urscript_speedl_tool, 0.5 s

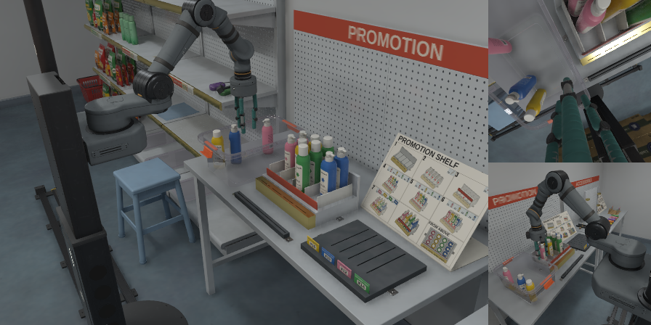R -30 718 1719, 0 100 1, 70 1 -71, 52. Base. Camera 944, -2 45 89, 100 5 0

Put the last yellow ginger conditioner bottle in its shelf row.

speedl(in_tool([0.011, -0.236, 0.043, -0.02, -0.02, -0.88]), a=5)
rq_move(152)
set_base([0.000, 0.000, 0.000])
